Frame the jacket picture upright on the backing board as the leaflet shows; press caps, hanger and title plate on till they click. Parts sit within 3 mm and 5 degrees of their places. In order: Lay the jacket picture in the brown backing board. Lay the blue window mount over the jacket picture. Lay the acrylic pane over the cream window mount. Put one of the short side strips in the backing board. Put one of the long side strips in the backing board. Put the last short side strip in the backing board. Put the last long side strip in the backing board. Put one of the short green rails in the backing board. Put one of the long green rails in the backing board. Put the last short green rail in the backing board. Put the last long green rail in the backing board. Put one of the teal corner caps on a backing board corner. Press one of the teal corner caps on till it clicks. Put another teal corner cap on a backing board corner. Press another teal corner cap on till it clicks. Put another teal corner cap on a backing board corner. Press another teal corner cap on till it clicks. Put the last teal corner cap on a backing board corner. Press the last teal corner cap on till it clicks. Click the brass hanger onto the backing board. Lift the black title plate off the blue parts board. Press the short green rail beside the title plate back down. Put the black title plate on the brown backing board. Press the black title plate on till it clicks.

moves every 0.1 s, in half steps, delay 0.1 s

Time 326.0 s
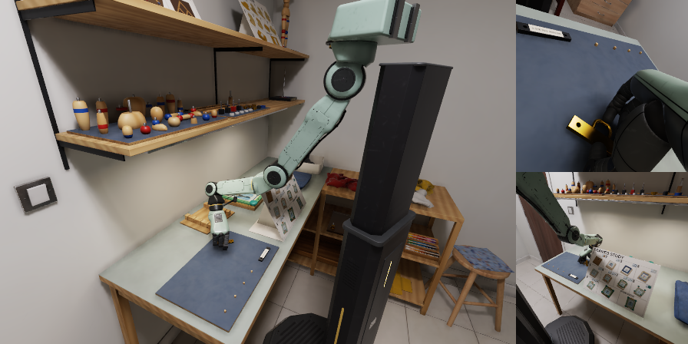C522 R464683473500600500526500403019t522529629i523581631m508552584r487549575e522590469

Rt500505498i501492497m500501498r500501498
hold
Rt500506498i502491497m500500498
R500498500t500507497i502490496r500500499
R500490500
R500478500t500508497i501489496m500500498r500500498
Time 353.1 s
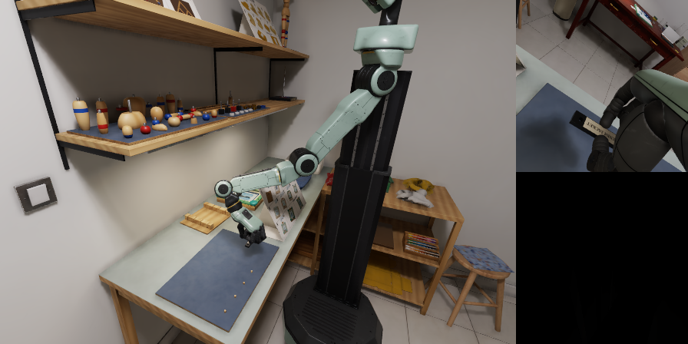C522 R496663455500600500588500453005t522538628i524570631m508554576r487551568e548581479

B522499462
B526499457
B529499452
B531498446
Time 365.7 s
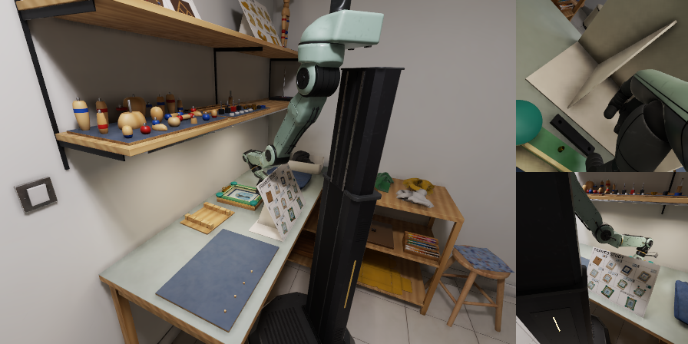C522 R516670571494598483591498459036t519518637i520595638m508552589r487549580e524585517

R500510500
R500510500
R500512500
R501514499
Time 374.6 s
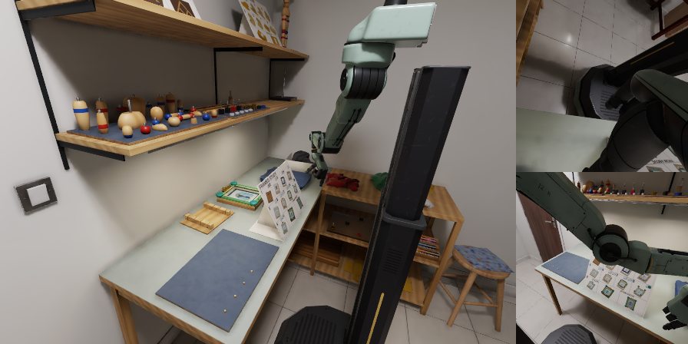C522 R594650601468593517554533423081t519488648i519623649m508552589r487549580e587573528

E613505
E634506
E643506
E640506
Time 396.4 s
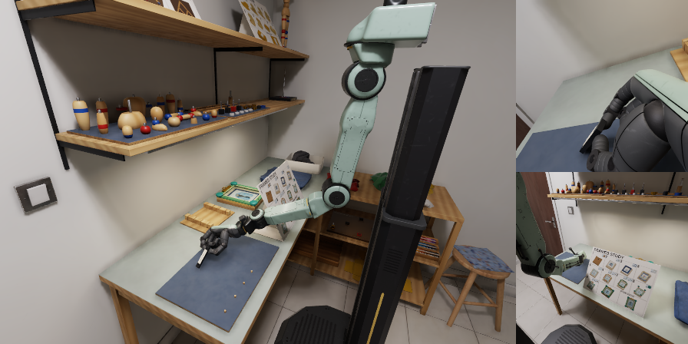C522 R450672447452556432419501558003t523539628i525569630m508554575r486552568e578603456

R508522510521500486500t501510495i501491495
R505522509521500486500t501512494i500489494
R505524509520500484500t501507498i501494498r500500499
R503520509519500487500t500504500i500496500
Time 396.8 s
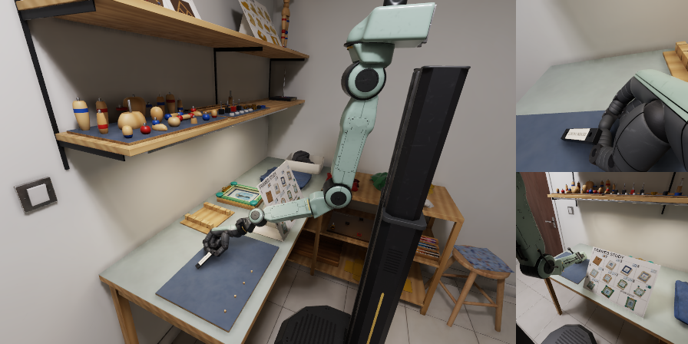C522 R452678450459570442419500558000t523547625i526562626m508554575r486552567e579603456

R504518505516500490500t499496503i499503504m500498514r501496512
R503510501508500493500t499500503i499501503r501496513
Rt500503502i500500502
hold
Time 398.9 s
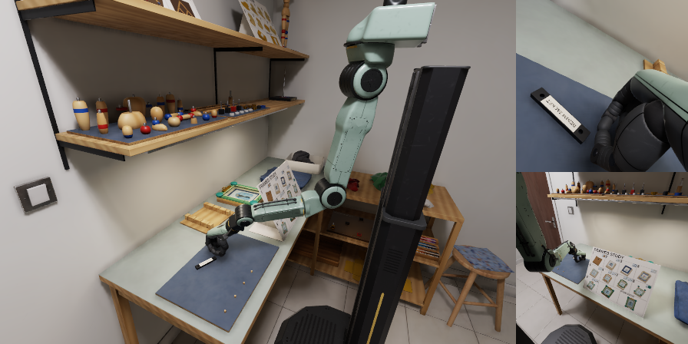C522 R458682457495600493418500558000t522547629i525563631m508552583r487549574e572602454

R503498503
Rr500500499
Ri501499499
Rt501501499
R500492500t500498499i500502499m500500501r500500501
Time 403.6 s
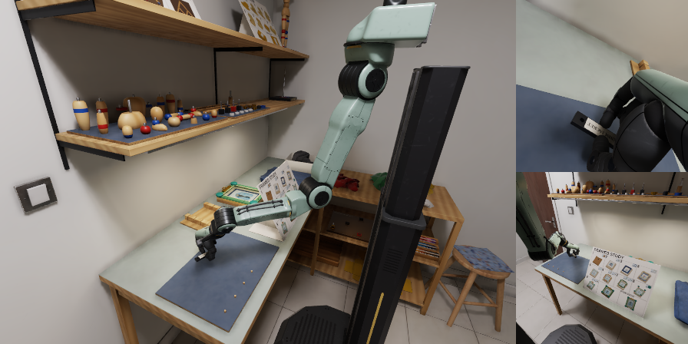C522 R450672442500600500435500576005t522538628i525570630m508554575r486552568e555599447

R496502499 B529501535
B537501544
B542502551
R498502499 B545502556
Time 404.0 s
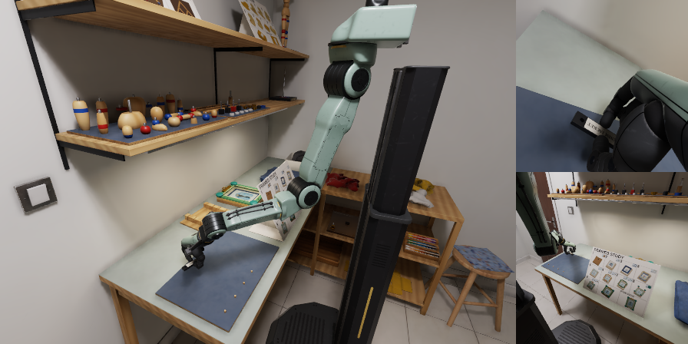C522 R439672429500600500427500568005t522538628i525570630m508554575r486552568e544599446

B545502556
B543502554
B539502550
B534501542
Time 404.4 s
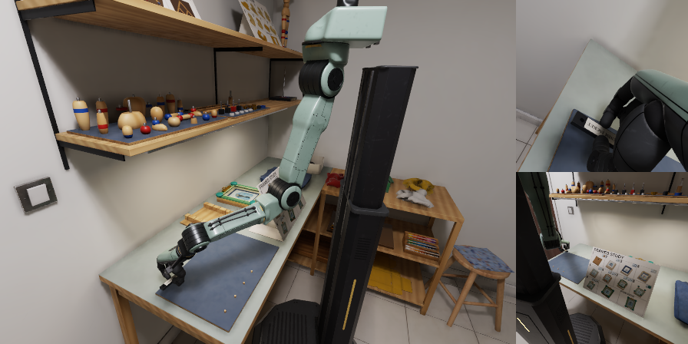C522 R426672408500600500416500554005t522538628i525570630m508554575r486552568e526599443

B525501531
B515500520
R504496502
R504496504
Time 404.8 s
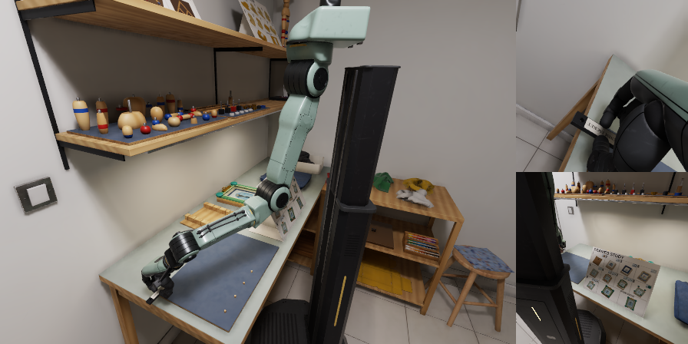C522 R420673397500600500412500547005t522538628i525570630m508554575r486552568e516598439

hold
hold
hold
R498500512500504500500
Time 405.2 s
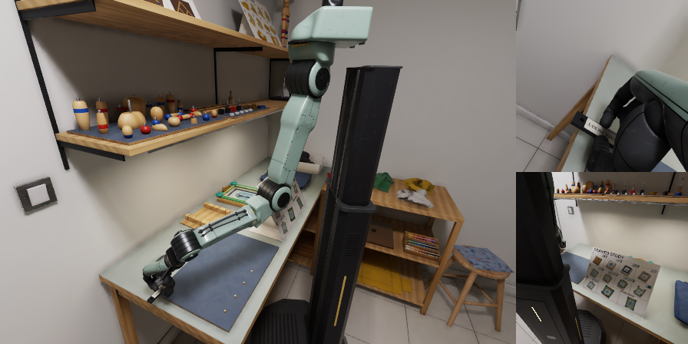C522 R421672398500600500412500547005t522538628i525570630m508554575r486552568e516599440

R497498528500510500500
R496496546500516500500
R496494558500522500500
R493494572500528500500
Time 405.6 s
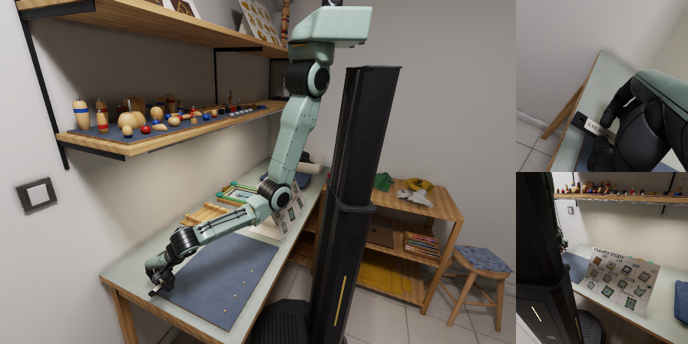C522 R420671405500600500417500555005t522538628i525570630m508554575r486552568e517599441

R492494586502534500500
R494494602502540500500
R495494612500544500500
R501494616500546500500
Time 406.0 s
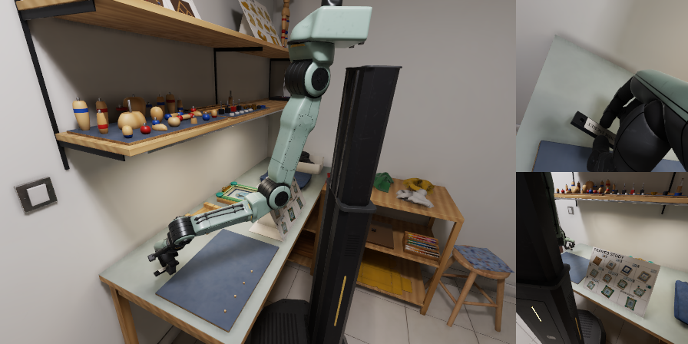C522 R418670425500600499435500576005t522538628i525570630m508554575r486552568e517600445

R507494618502548498500
R513496619502550498500
R519496615502552500500
R529498613504552500500
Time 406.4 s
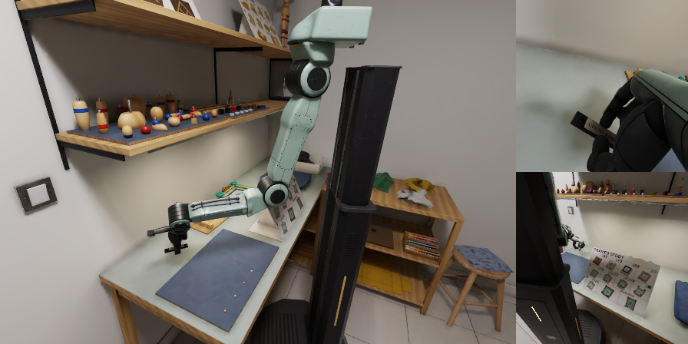C522 R420669451500600499467501594005t522538628i525570630m508554575r486552568e516600450

R535498614504552498500t502505499i501494497
R539498614502554498500
R542496610502554500500
R546496608502554498500
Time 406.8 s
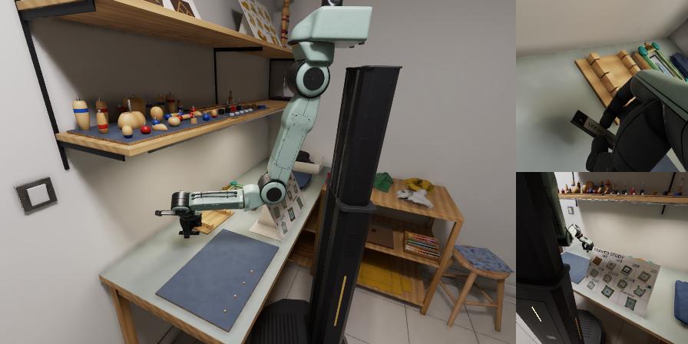C522 R428668477500600499507501600005t523538629i525570630m508554575r486552568e515600455

R548496608502554498500
R548496608502554498500
R550496608502554498500
R550494608502554498500
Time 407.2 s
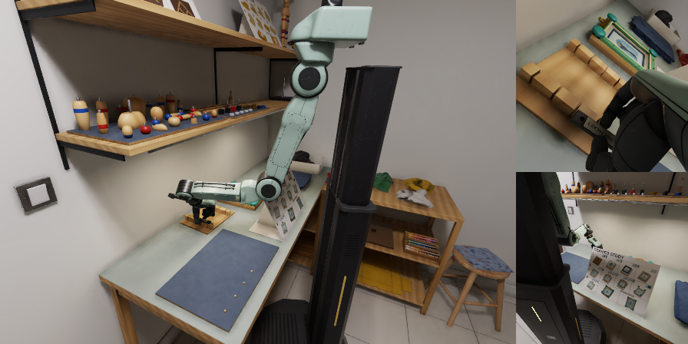C522 R438668500500600499547501588005t523538629i525570630m508554575r486552568e513599461

R550494608502554498500
R552494606502554498500
R554494606502554496500
R560494603502554496500
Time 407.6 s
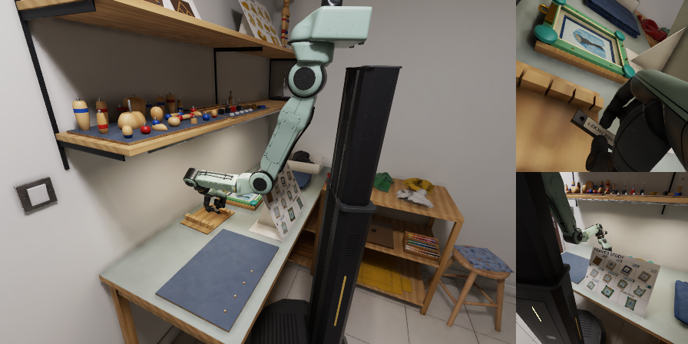C522 R449666524500600499578501562005t523538629i525570630m508554575r486552568e508597469

R564494599502552498500
R572494595502552498500
R578496589502550498500t500505498
R585496582502548498500
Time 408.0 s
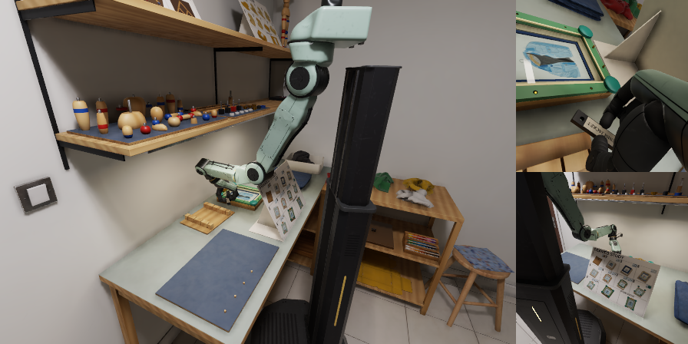C522 R464665546501600499597500526005t523538629i525570630m508554575r486552568e504593483

R591494576502548500500
R591494566502544500500
R590496558500540498500
R584498549500536498500
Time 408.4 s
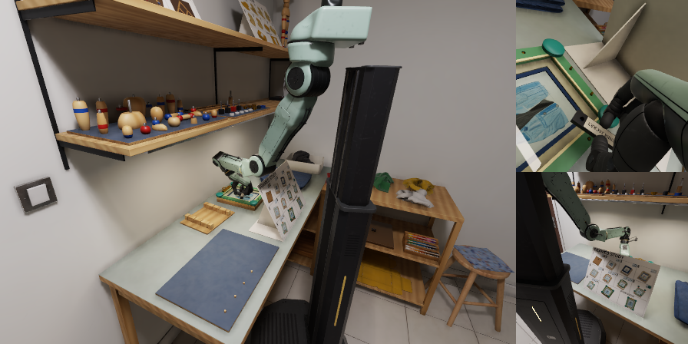C522 R484664562500600499600500491005t523538629i525570630m508554575r486552568e507590495

R576500545502532500500
R567506537502526500500
R557508530502522498500
R545514522500518498500
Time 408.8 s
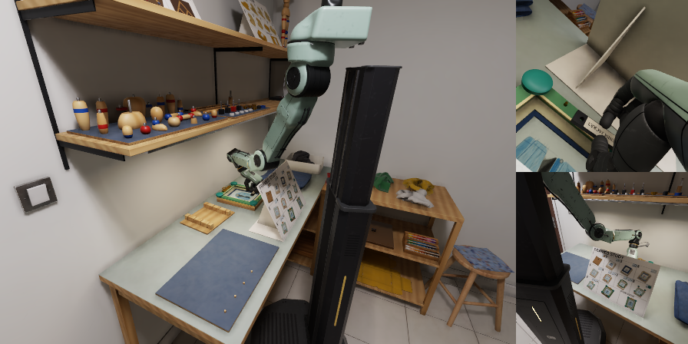C522 R500665572500600500595500468005t523538629i525570630m508554575r486552568e511587505

R533518517500514500500
R522520511
R510518504502504500500
R502510500
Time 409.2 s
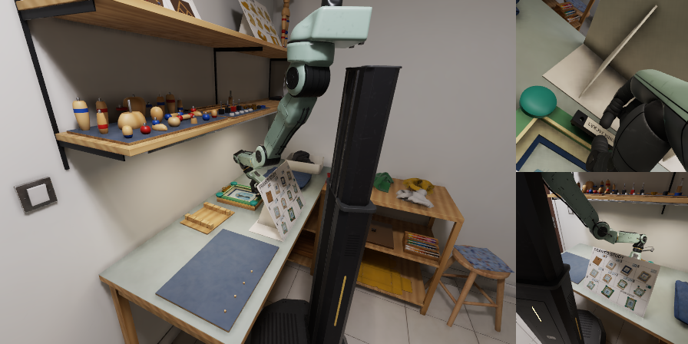C522 R507670575500600499592500460005t523538629i525570630m508554575r486552568e513584511

hold
hold
hold
R504504500500496498500
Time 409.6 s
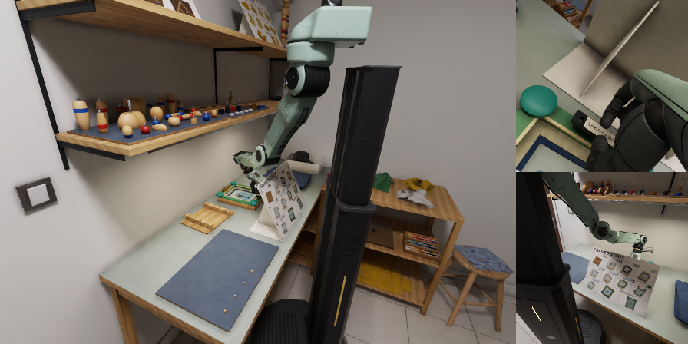C522 R507670575500600500591500459005t523538629i525570630m508554575r486552568e513584511

R506508500502494498500
R504508500502494500500
R502506500
R502504500
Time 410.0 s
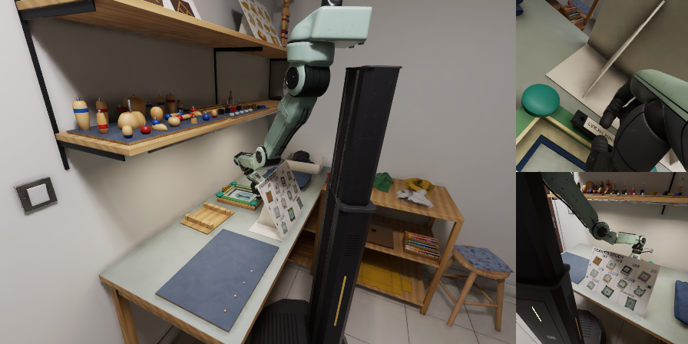C522 R508672575500600501593500463005t523538629i525570630m508554575r486552568e513585510

R500504500
R500506500
R500506500t499505498
R500504500
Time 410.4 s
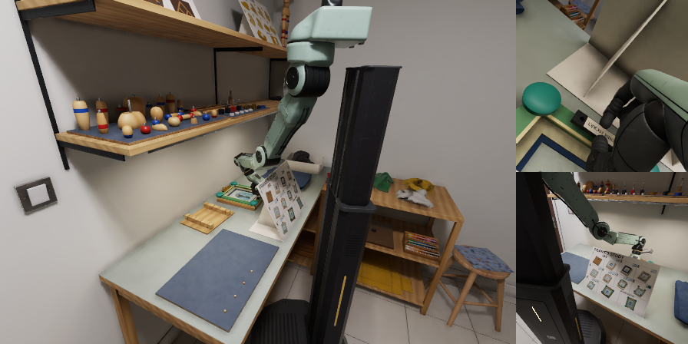C522 R508673575501600501593500463005t523538629i525570630m508554575r486552568e513584510

R500502500
hold
hold
R500502500t500503498i501496498
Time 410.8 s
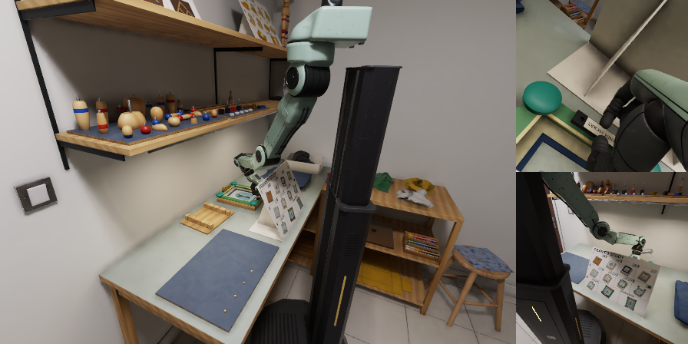C522 R508674575500600501593500463005t523538629i525570630m508554575r486552568e513584511

Rt500501500i500499500
Rt500499500i500501500
hold
Rt500499500i500501500
R500496500t500499500i500501500
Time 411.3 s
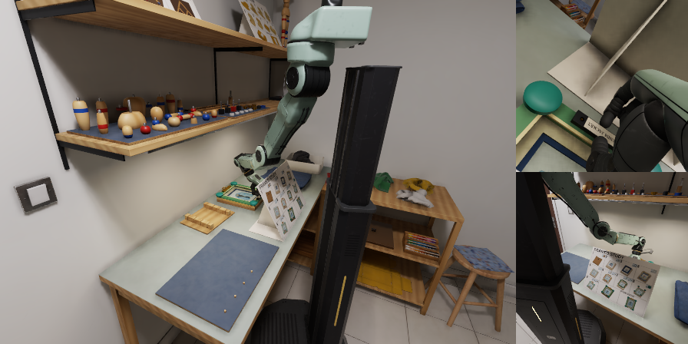C522 R508674575500600501593500463007t523537629i525571631m508554575r486552568e513584511

R500490498t500496501i499504500
R500484498t500493500i499509500m500499505r500498504
R502480500t500491500i498511500m500498509r501497508
R506480498498500500500t499491500i498511500m500498509r501497508
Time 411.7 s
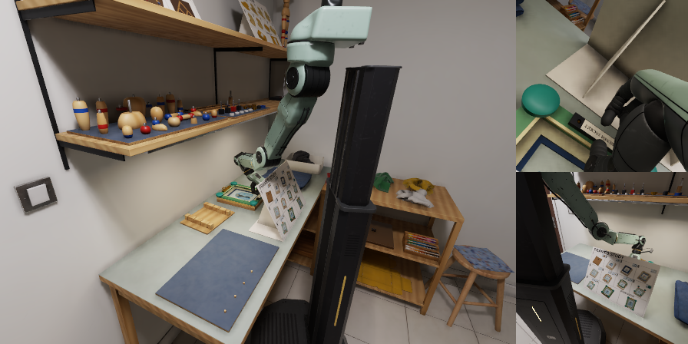C522 R508671575500600501593500463016t523531629i524578631m508553578r486551570e514585510

R514486493494504502500t498491504i498511501m500500507r500499506
R520492491490508506500t497490510i498510507m500500505r500500504
R526498489488508506500t496493509r500500503
R528500489488508506500t499498502i499503505m500500502
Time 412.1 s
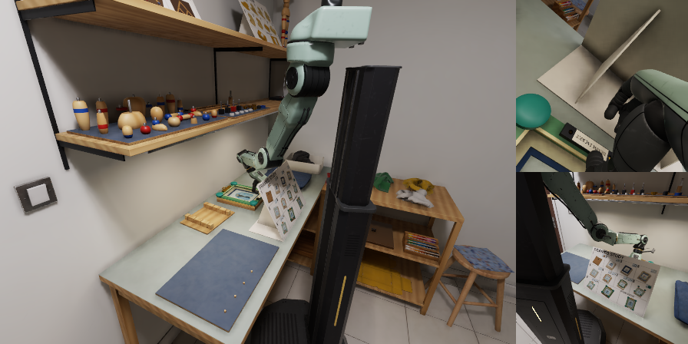C522 R511668574498600496591500459035t520518636i521593636m508552588r486549578e516586509

R524500489490506506500t501501499
R516500493492506504500t501501499
hold
R502500500
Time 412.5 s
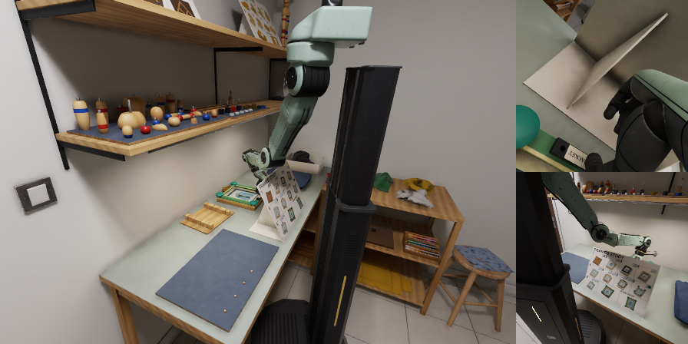C522 R516669571494599489589500455036t520518637i520594639m508552589r487549579e519586511

hold
hold
R500508500
R500516500
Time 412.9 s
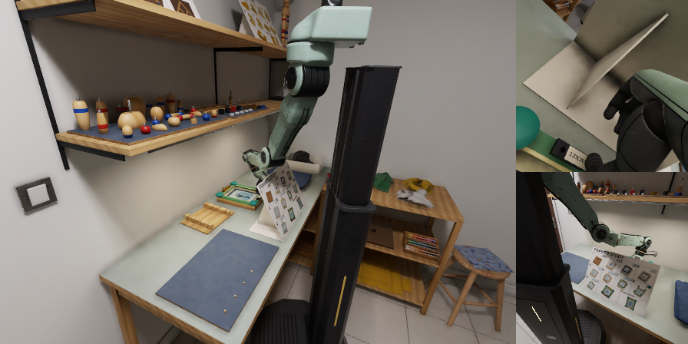C522 R516669571494599489589500455036t520518637i520594639m508552589r487549579e519586511

R500516500
R500518496
R502520496t502498501
R502524496
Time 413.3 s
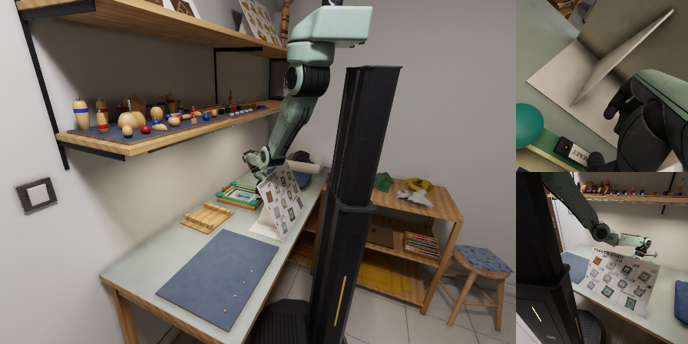C522 R515670572493599490589501455034t518520636i520594639m508552589r487549579e519585512

R502526494t503496502
R504528492
R504528492t505495504
R504528492t506494505
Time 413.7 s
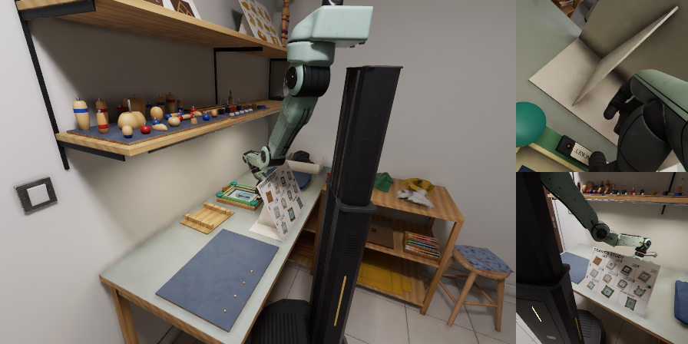C522 R515671572492599491589503455034t517521634i520594639m508552589r487549579e519585512

hold
Rt507493506
hold
Rt508493506
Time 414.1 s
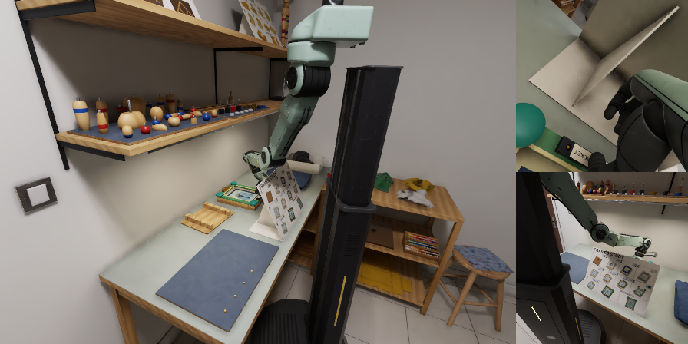C522 R516671572492599492589504455035t517519635i520594639m508552589r487549579e519586511

R502528494t507492507i499501501
R502516494t507492507
R498504494i500501501
R488488502t506493504
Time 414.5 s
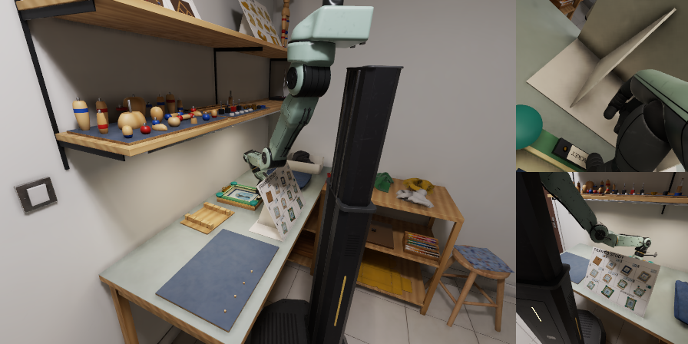C522 R516670572492599492589504455036t519518638i520595640m508552589r487549579e520586510

R476474509494496494500
R449466516498482494500t500498499
R425468513502466494500t496503498
R408468500504448494500t496504498
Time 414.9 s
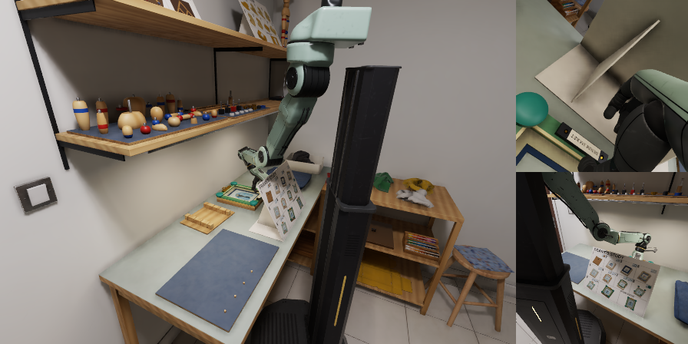C522 R508664574496599490593500464042t524513641i520596640m508552589r487549579e516585511

R398464488506436496500t497503498
R403458474508436500500
R413452464508438502500t499500500
R422450461506444502500
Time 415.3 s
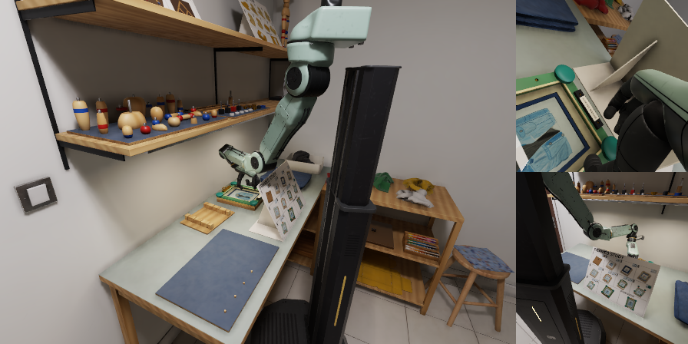C522 R487656570502600494599499510038t520517638i520596640m508552589r487549579e508588501

R424452461506448502500
R431458465504454504500
R445464470502462504500
R459472476502472502500
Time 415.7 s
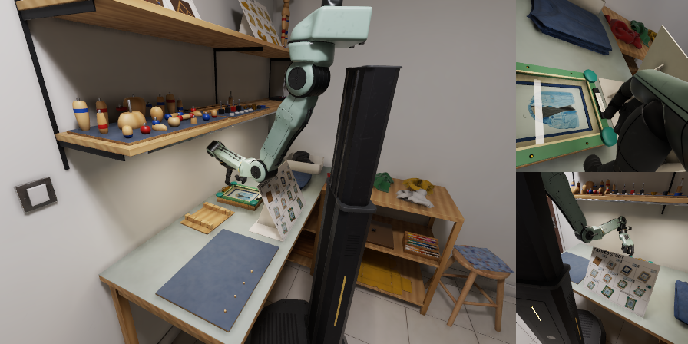C522 R471645563501600499589499546039t520516639i520596640m508552589r487549579e508593488

R471482483502480502500
R482490491
R494496498
hold
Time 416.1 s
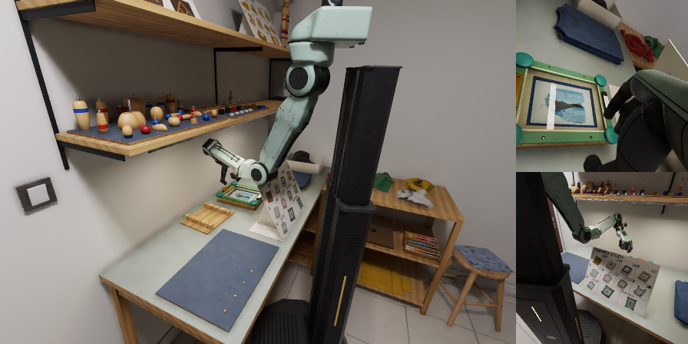C522 R465642559501600500582499557039t520516639i520596640m508552589r487549579e508594484

R500500500500498500500
hold
hold
hold
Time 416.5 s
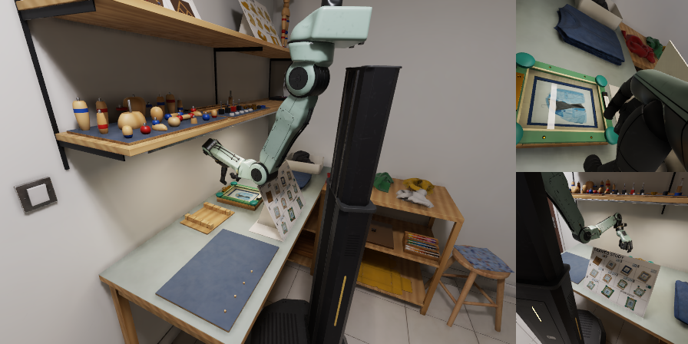C522 R465642559501600500582500558039t520516639i520596640m508552589r487549579e508594484

hold
hold
hold
hold
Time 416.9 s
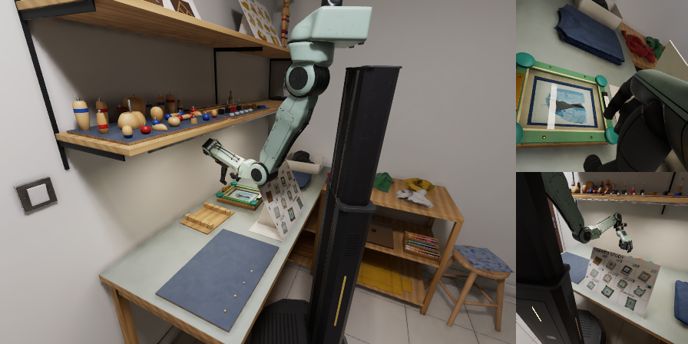C522 R465642559501600500582500558039t520516639i520596640m508552589r487549579e508594484

hold
hold
hold
hold
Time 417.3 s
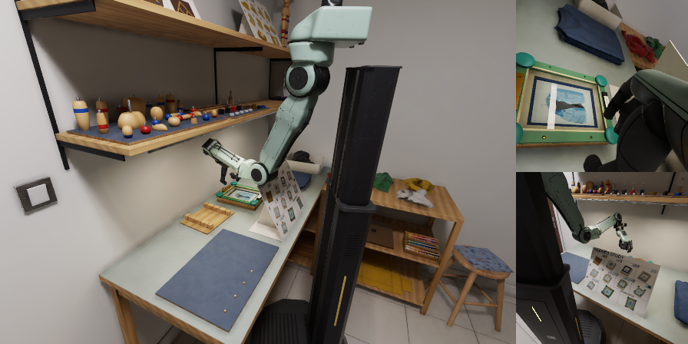C522 R465642559501600500582500558039t520516639i520596640m508552589r487549579e508594484

done
